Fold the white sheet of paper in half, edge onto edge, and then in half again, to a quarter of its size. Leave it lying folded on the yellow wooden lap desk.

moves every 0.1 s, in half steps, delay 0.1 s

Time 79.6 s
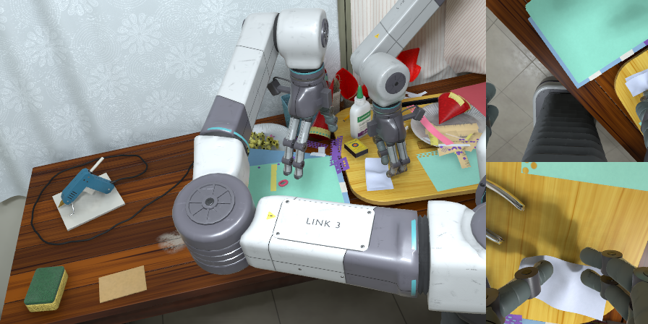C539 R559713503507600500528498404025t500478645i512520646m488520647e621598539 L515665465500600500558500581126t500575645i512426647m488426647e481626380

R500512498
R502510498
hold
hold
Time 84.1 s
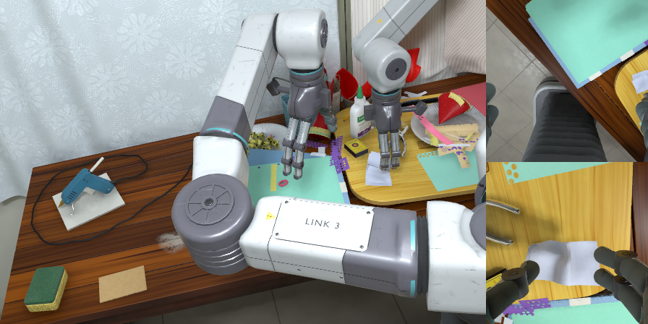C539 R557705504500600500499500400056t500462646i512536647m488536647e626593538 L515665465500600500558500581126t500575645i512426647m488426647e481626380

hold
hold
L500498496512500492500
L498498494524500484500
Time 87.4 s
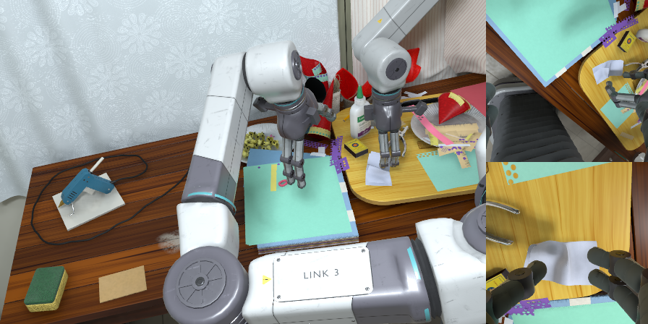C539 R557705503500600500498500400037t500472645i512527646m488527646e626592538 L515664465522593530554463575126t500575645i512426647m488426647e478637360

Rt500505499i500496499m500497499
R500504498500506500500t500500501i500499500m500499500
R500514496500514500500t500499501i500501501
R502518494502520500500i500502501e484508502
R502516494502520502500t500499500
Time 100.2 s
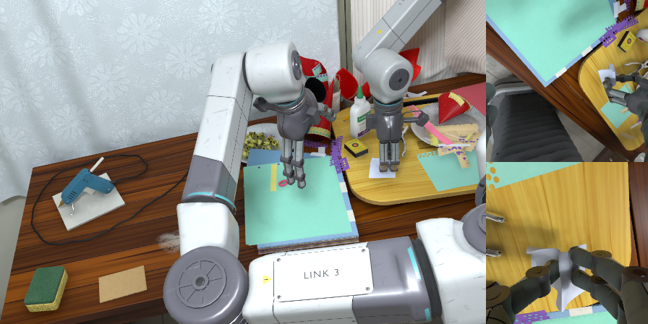C539 R557711502500600500492500400006t500488645i512512647m488511646e623596539 L515664465522593530554463575126t500575645i512426647m488426647e478637360

R502512498
Rt500497500i500503500m500503500
Rt500491500i500509500m500510500
Rt500487500i500513500m500513500
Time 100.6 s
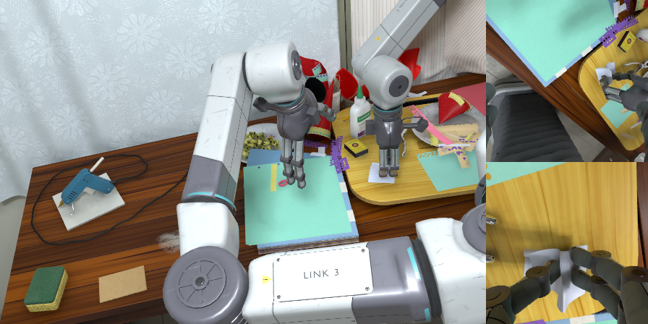C539 R557714502500600500492500400007t500487645i512512647m488511646e621597539 L515664465522593530554463575126t500575645i512426647m488426647e478637360

Rm500511500
hold
hold
hold
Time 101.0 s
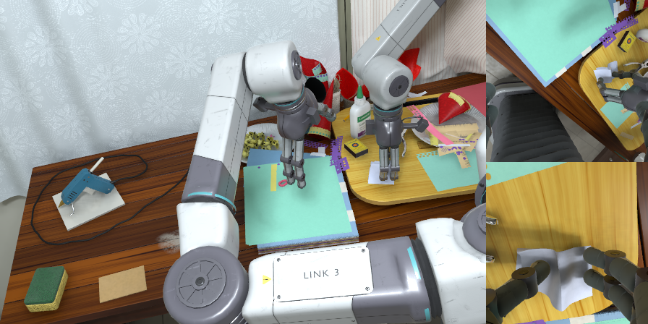C539 R557714502500600500492500400032t500475645i512524647m488524646e621597539 L515664465522593530554463575126t500575645i512426647m488426647e478637360

Rt500497500i500503500m500503500
R502490498t500492500i500508500m500508500
R502486498t500487500i500513500m500513500
R502488498t500484500i500517500m500517500
R500492498t500486500i500515500m500514500
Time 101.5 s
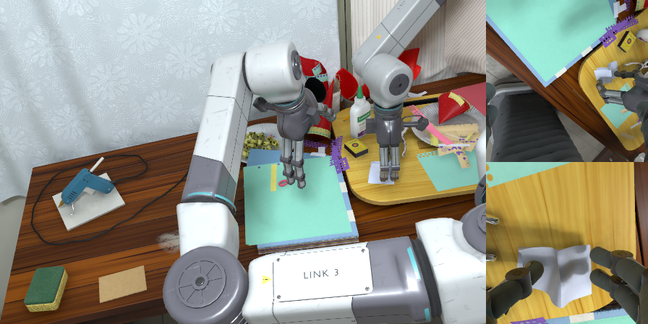C539 R557713501500600500491500400047t500467646i512532647m488532646e622597539 L515664465522593530554463575126t500575645i512426647m488426647e478637360

R492490500m500509500
R486488500
R490490498
R498494498
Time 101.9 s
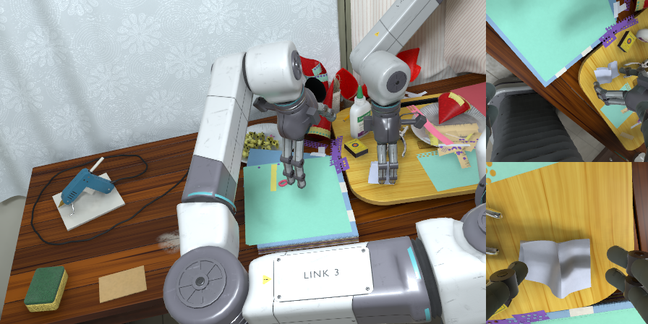C539 R556711502500600500492500400075t500454646i512546647m488545647e621596538 L515664465522593530554463575126t500575645i512426647m488426647e478637360

hold
hold
R498496506500508500500t500497500i500502500m500503500e502508504
R496496514500516500500e504506504
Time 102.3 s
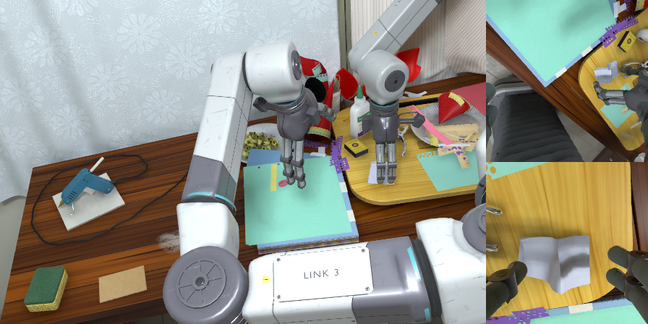C539 R555711502500600500492500400075t500453646i512546647m488545647e621596538 L515664465522593530554463575126t500575645i512426647m488426647e478637360

R496500516502518500500e498506502
R498506516502514500500
R500514508500508500500
R500518502
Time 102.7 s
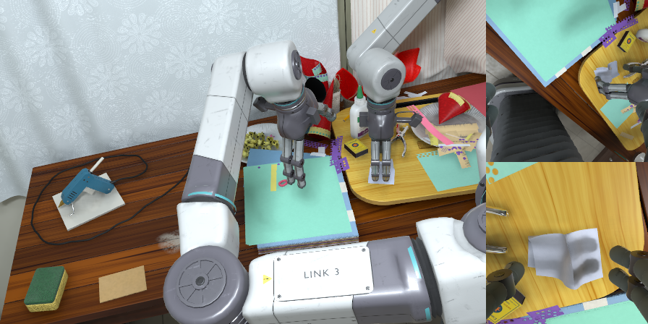C539 R554711505500600501480501402080t500451646i512548647m488548647e622597539 L515664465522593530554463575126t500575645i512426647m488426647e478637360

R500520498
R500516498
R502512498
R502508498
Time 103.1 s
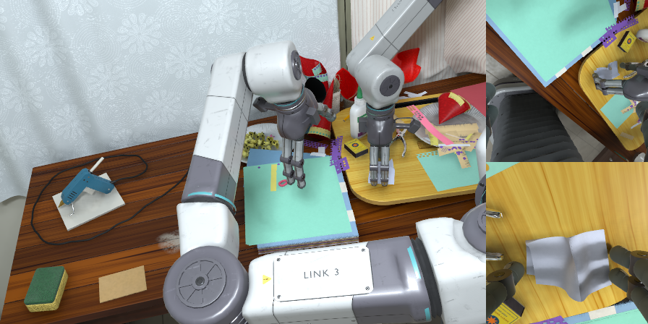C539 R554716506500600500479500402080t500451646i512548647m488548647e620599539 L515664465522593530554463575126t500575645i512426647m488426647e478637360

hold
Ri500501500
hold
hold
Ri500502500
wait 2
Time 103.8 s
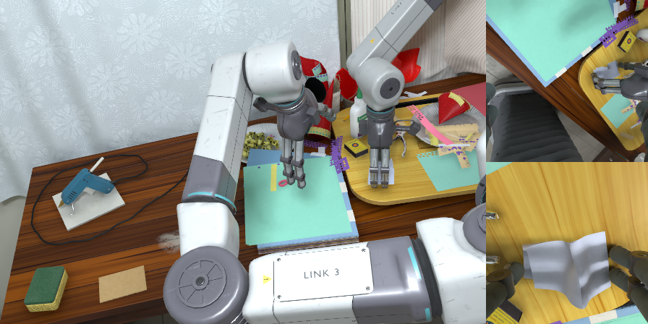C539 R554717506500600500479500402080t500451646i512548647m488548647e619599539 L515664465522593530554463575126t500575645i512426647m488426647e478637360

Rm500501500
hold
Ri500502500
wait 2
Rt500506500i500495500m500494500
Rt500511500i500489500m500489500
Rt500511500i500488500m500488500
Rt500508500i500489500m500490500
Ri500495500m500495500
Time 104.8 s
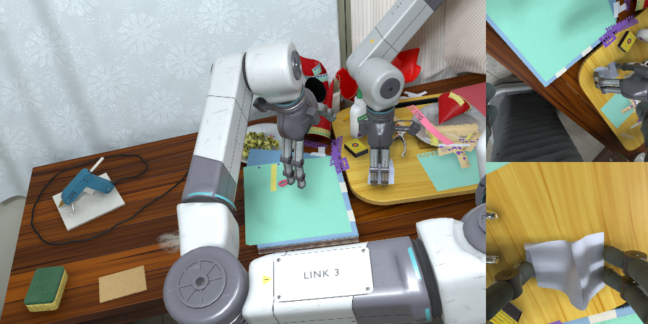C539 R554717505500600500479500402061t500461646i512540647m488539647e619599539 L515664464522593530554463575126t500575645i512426647m488426647e478637360

Rt500500499i500499500m500499500
Rt500504500i500497500m500497500
Rt500507499i500494499m500494499
Rt500509499i500492499m500492499
Rt500508498i500492499m500492499
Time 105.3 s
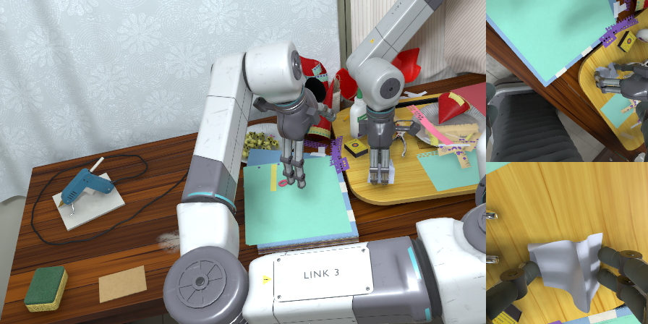C539 R554717505500600500479500402052t500466645i512535646m488535646e619599539 L515664464522593530554463575126t500575645i512426647m488426647e478637360

Rt500505500i500495500m500495500
hold
R502500498t500500501
Ri500498500m500498500
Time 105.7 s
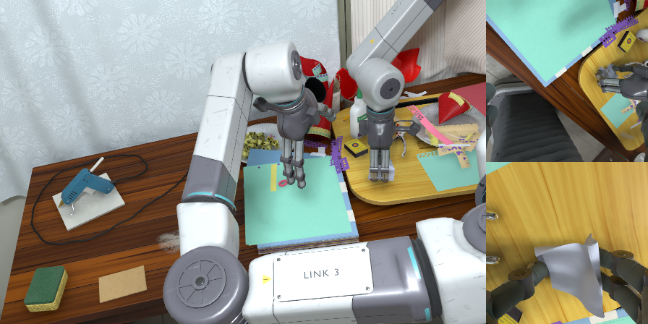C539 R554717505500600500479500402038t500473644i512529646m488528646e619599539 L515664465522593530554463575126t500575645i512426647m488426647e478637360

Ri500499501m500499501
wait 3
Rt500501500i500499500m500499500
R502500500t500505499i500496499m500496499
Rt500508498i500493499m500494499
Rm500494499
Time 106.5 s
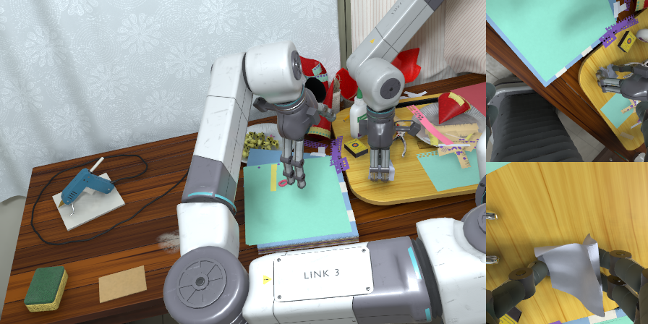C539 R554717505500600500479500402036t500474645i512527646m488526646e619599539 L515664464522593530554463575126t500575645i512426647m488426647e478637360

Rt500506499i500494499m500495499
Rt500505499i500495499m500495499
Ri500496500
Rt500504500i500496500m500496500
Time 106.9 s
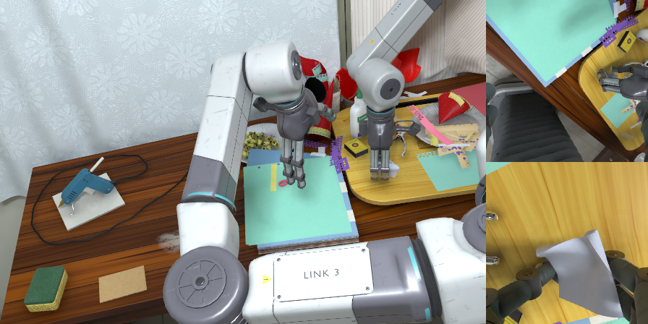C539 R554717505500600500479500402022t500481643i512520645m488520645e619599539 L515664465522593530554463575126t500575645i512426647m488426647e478637360

hold
Rt500501501m500499501
Rt500492503i500505502m500505502
Rt500492502i500506502m500506502
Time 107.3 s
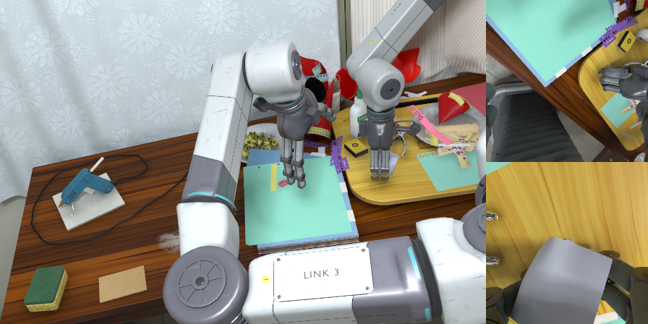C539 R554717505500600500479500402015t500485643i512517645m488516645e619599539 L515664465522593530554463575126t500575645i512426647m488426647e478637360

Rm500507502
Rt500495501i500505501m500506501
hold
Ri500504501m500505501
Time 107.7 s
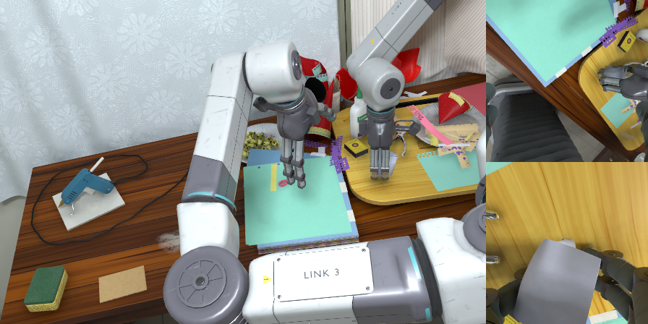C539 R554717506500600500479500402027t500477645i512522646m488522646e619599539 L515664465522593530554463575126t500575645i512426647m488426647e478637360

R502500500
R502498504
hold
Rt500501500
R502498498m500500501
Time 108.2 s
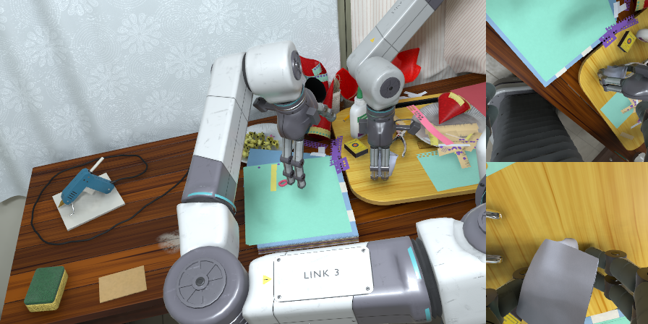C539 R554717506500600500479500402032t500476646i512524647m488524647e620599539 L515664464522593530554463575126t500575645i512426647m488426647e478637360

Ri500500501
R502498500500500500500i500499500m500499500
R502498506i500498500
R504498512
R506498514i500498500m500499500
R504498514i500498499m500498500
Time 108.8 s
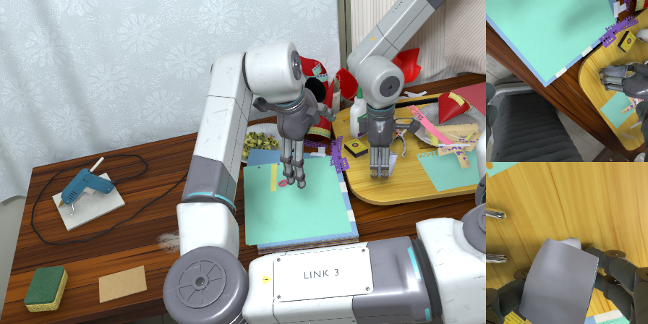C539 R554717508500600500479500402030t500477646i512523647m488524647e621600540 L515664464522593530554463575126t500575645i512426647m488426647e478637360

R504498512
R504498510m500499499
Rm500499499
Ri500501500
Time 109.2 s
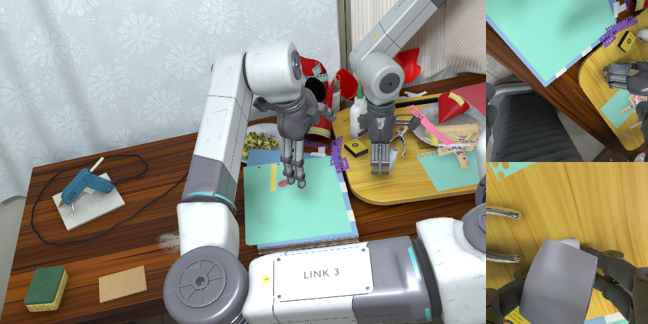C539 R555717511500600500479500402028t500477646i512521646m488522647e623600540 L515664465522593530554463575126t500575645i512426647m488426647e478637360

hold
hold
R500494496t500497499i500504500m500504500
R500492494t500497500i500503501
R500494492t500494500i500506500m500506500
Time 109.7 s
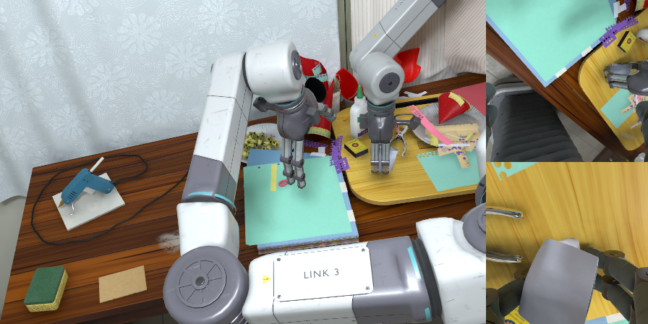C539 R555717511500600500479500402029t500476645i512523646m488522646e623600540 L515664465522593530554463575126t500575645i512426647m488426647e478637360

R500496490t500497500i500503500m500503500
R500498490t500494500i500506500m500506500
R500498492t500498500i500503500m500503500
R500498492t500493500i500507500m500507500
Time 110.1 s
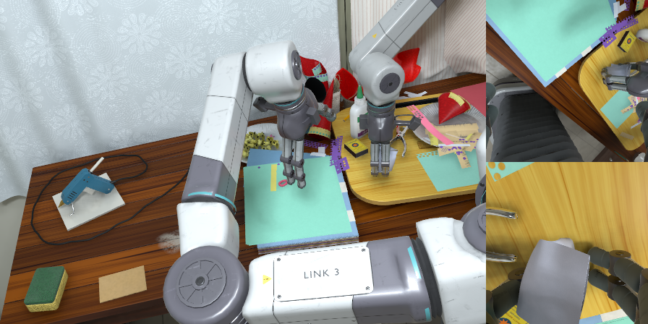C539 R555716509500600500479500402040t500471645i512528647m488528646e622599540 L515664465522593530554463575126t500575645i512426647m488426647e478637360

R500496492t500497500i500503500m500503500
R500496492t500493500i500507500m500507500
R500498492t500498500i500502500m500503500
R500498492t500493500i500507500m500507500
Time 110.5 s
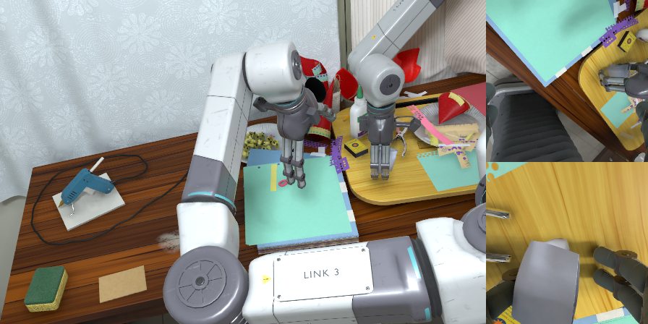C539 R555716508500600500479500402051t500465645i512533647m488533646e621599540 L515664465522593530554463575126t500575645i512426647m488426647e478637360

R500498492t500497500i500503500m500502500
R500496492t500493500i500507500m500507500
R500498492t500498500i500502500m500502500
R500498492t500493500i500507500m500507500
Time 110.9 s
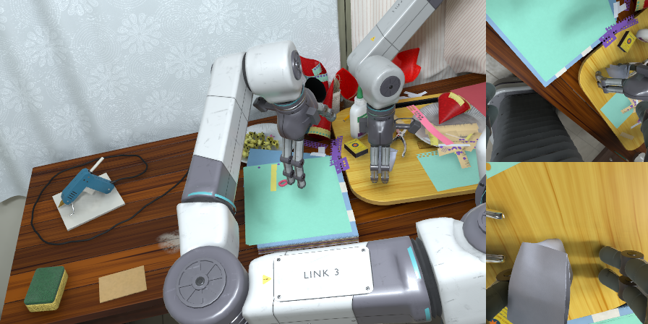C539 R554716506500600500479500402062t500460645i512539647m488539646e620599539 L515664465522593530554463575126t500575645i512426647m488426647e478637360

R500498490t500498500i500503500m500503500
R500496490t500493500i500507500m500507500
R500496492t500498500i500502500m500502500
R500496492t500493500i500507500m500507500
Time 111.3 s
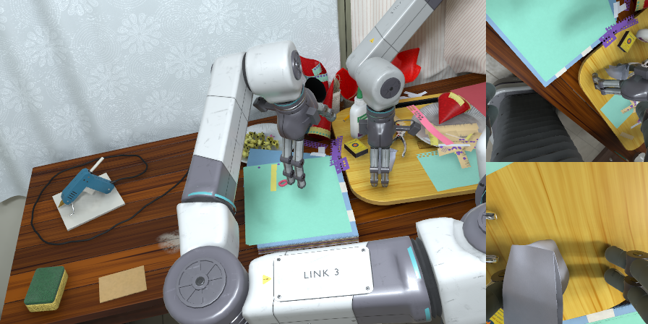C539 R554716505500600500479500402072t500455646i512544647m488544646e619599539 L515664465522593530554463575126t500575645i512426647m488426647e478637360

R500498492t500498500i500503500m500503500
R500498492t500493500i500507500m500507500
R500498492t500498500i500502500m500502500
R500496492t500493500i500506500m500507500
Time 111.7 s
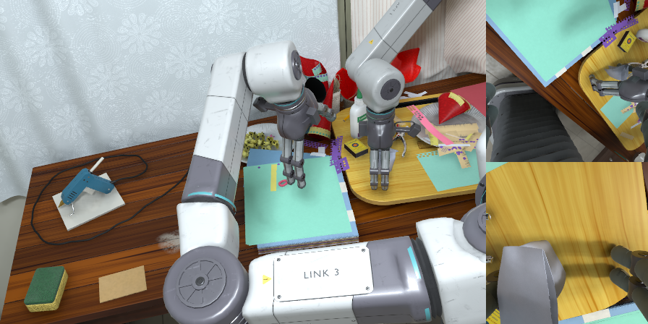C539 R554716503500600500479500402083t500449646i512550647m488550647e618598538 L515664465522593530554463575126t500575645i512426647m488426647e478637360

R500496492t500492500i500508500m500508500
R500496494t500493500
hold
hold
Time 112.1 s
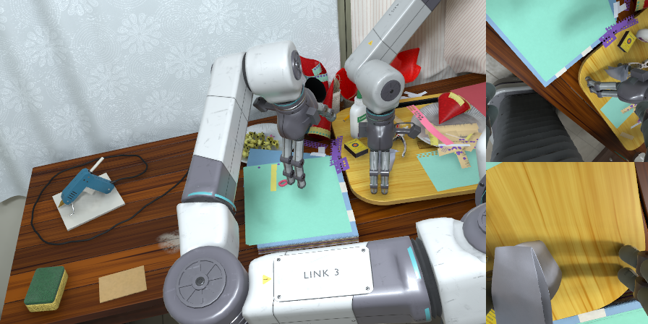C539 R553716502500600500479500402100t500441646i512558647m488558647e617598538 L515664465522593530554463575126t500575645i512426647m488426647e478637360

hold
R500494494t500499500i500501500m500501500
R500490490t500498500i500502500m500502500
R500488488t500497500i500503500m500503500
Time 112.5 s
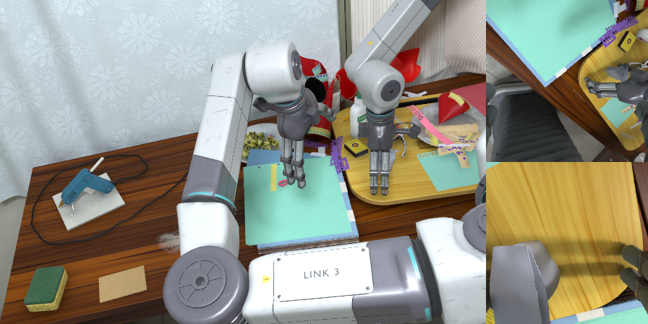C539 R553716501500600500479500402102t500440646i512559647m488559647e617598538 L515664465522593530554463575126t500575645i512426647m488426647e478637360

R498488486
R498490484e498510504
R498492486e498520506
R500494488e500518506
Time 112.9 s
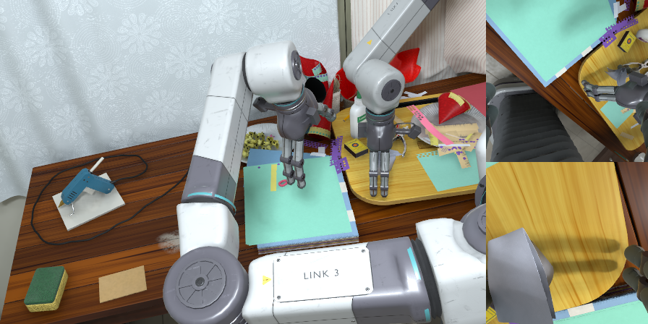C539 R553714499500600500479500402107t500437646i512562647m488562647e616597538 L515665464522593530554463575126t500575645i512426647m488426647e478637360

R500492490e498510504
R502500490
R498498492
hold
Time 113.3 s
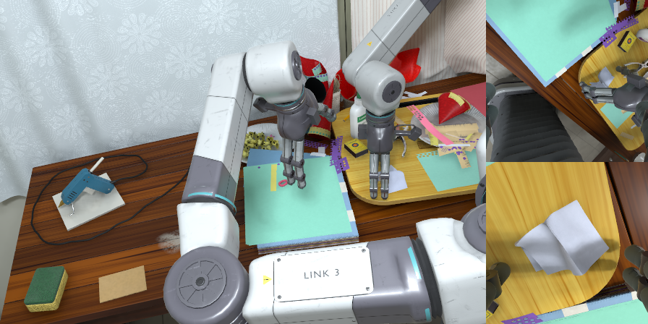C539 R552714497500600500479500402108t500437646i512562647m488562647e616600539 L515664465522593530554463575126t500575645i512426647m488426647e478637360

hold
hold
hold
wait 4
R504492498498498500500t500507500i500496500m500495500
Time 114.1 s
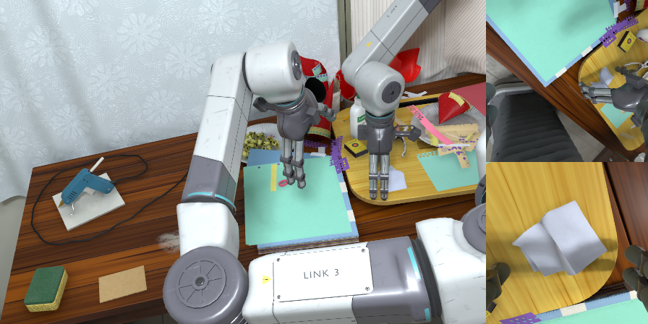C539 R552714496500600500479500402108t500437646i512562647m488562647e616600538 L515664464522593530554463575126t500575645i512426647m488426647e478637360

R504486498498494500500t500513500i500490500m500489500
R506484498498490500500t500512500i500490500m500488500
R508484498496486500500i500490500m500488500
R510486500494482500500t500504500i500489500m500488500
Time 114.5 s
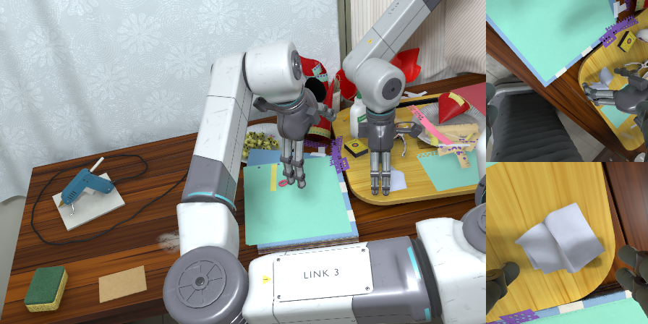C539 R553712496500600499483499401088t500448646i512554647m488552647e618599539 L515664465522593530554463575126t500575645i512426647m488426647e478637360

R512486500494478500500t500503500i500489500m500488500
R512486498492476500500t500505500i500489500m500488500
R512488498492476500500t500508500i500489500m500488500
R512494498492478500500t500509500i500488500m500488500
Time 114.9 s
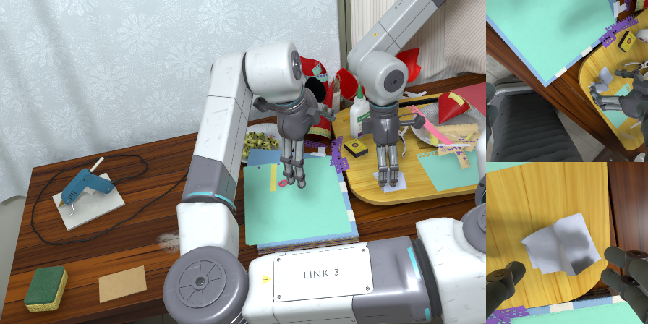C539 R555709496501600494499494400071t500452646i512541647m488539647e623600540 L515664465522593530554463575126t500575645i512426647m488426647e478637360

R512498498494478500500t500509500i500488500m500488500
R512498498494480500500t500511500i500487500m500490500
R510498498494482500500t500512500i500494500m500495500
R508498498496486500500t500512500i500494500m500496500
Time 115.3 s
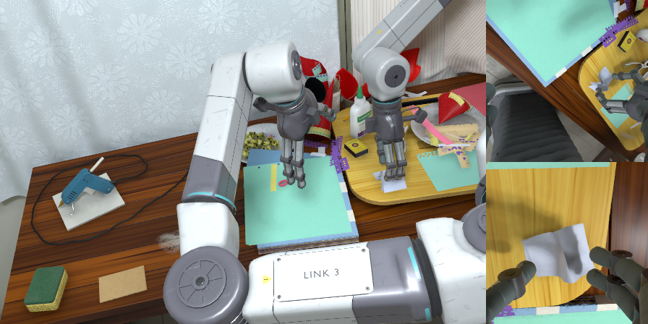C539 R557709496502599489515488402045t500463646i512527647m488525647e627602541 L515664465522593530554463575126t500575645i512426647m488426647e478637360

R506496498498490500500t500502499i500497499
Rt500504499i500493499m500495499e500510502
Rt500505500i500498500m500499500
Rt500504499i500498499m500498499
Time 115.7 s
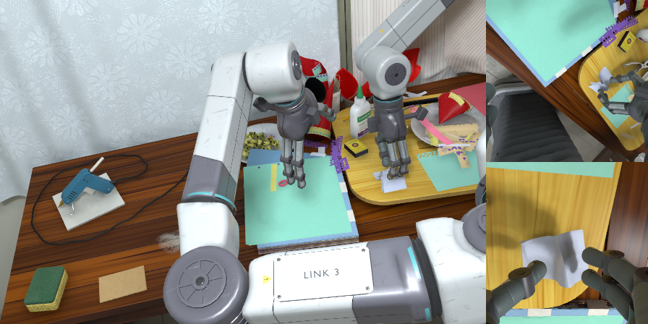C539 R558709496503599487523486404032t500472645i512521647m488521647e629604542 L515664465522593530554463575126t500575645i512426647m488426647e478637360

Rt500501500i500502500m500501500
Rt500502500
hold
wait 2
R502506498
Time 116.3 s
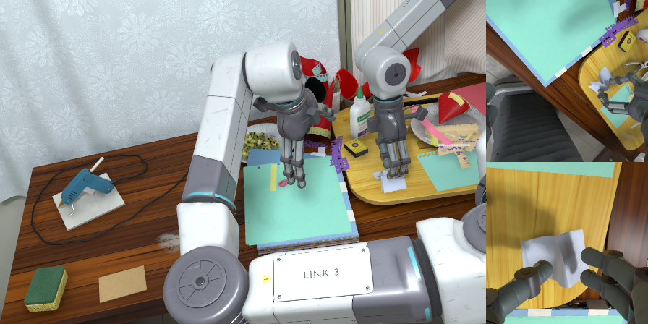C539 R558709496503599487523486404026t500478645i512521646m488520646e629604542 L515664465522593530554463575126t500575645i512426647m488426647e478637360

R502514498
R502518498
R500516498
R500514498
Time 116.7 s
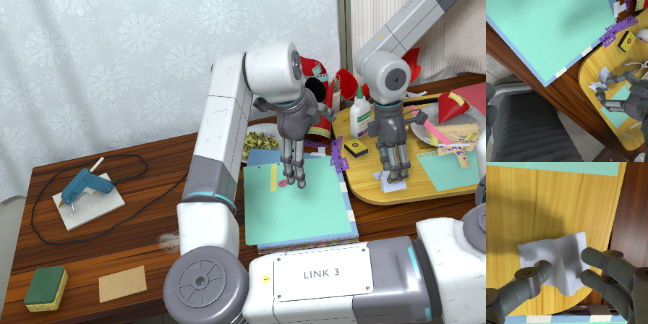C539 R558712496503599487523486404025t500478645i512521646m488520646e627605542 L515664465522593530554463575126t500575645i512426647m488426647e478637360

R502510500
R502502500500500500500
hold
hold
R500498498
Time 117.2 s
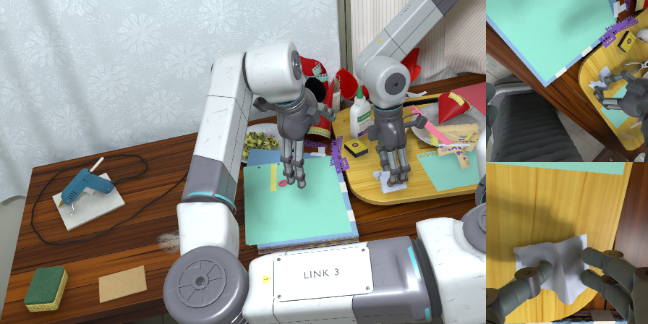C539 R558714496503599486523486404025t500478645i512521646m488520646e626606542 L515664465522593530554463575126t500575645i512426647m488426647e478637360

R500498498498500500500
R498496502490498498500
R496496504484498496500
R498498504488500496500e500508502
hold
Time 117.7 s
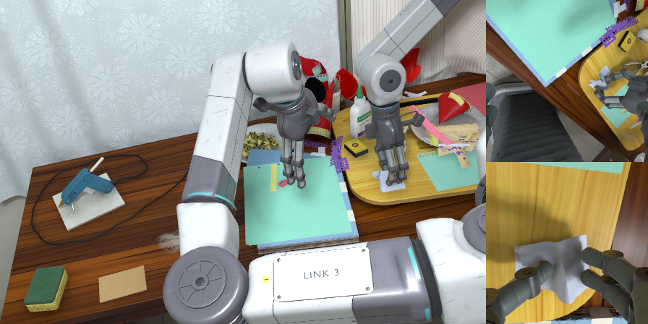C539 R558714496505598480523479405026t500478645i512521646m488520646e628608543 L515664464522593530554463575126t500575645i512426647m488426647e478637360

hold
Rt500502500i500498500m500498500
Rt500501500i500499500m500499500
Rt500505499i500496499m500497499
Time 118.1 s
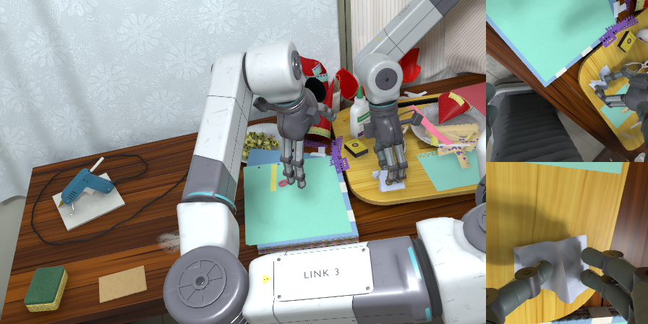C539 R558714497505597478523477405024t500479645i512520646m488520646e628608543 L515664464522593530554463575126t500575645i512426647m488426647e478637360

Rt500508497i500494498m500494498
Ri500494498
R502494498t500505498i500495499m500495499
R502492498t500503500
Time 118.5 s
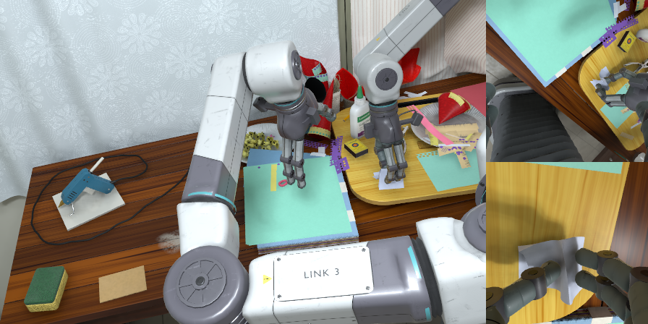C539 R558714497505597478523477405011t500486643i512515645m488514645e628608543 L515664465522593530554463575126t500575645i512426647m488426647e478637360

R502490498504500500500i500498500m500498500
R500488498508500502500t500502500i500498500m500498500
R500488498510500502500t500503500i500497500m500497500
R502490496508500502500
